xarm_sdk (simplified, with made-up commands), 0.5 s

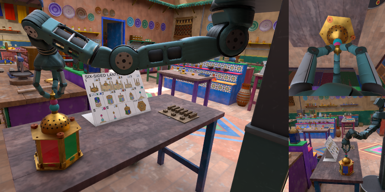R 486 435 273, 1 0 -100, -86 51 -1, 17, tips 0 -14 151, 15 9 151, -15 9 151. Base. Camera -184 603 466, 70 -66 -29, -67 -74 6
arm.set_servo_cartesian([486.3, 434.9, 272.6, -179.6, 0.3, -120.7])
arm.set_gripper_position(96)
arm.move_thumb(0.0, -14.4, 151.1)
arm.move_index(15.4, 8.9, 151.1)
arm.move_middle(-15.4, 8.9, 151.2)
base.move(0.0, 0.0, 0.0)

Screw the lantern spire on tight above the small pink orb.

arm.set_servo_cartesian([486.5, 435.1, 269.5, -179.8, 0.2, -122.1])
arm.set_gripper_position(133)
arm.move_thumb(0.0, -18.2, 151.5)
arm.move_index(18.6, 10.9, 151.8)
arm.move_middle(-18.4, 10.8, 151.8)
base.move(0.2, 0.0, 0.0)
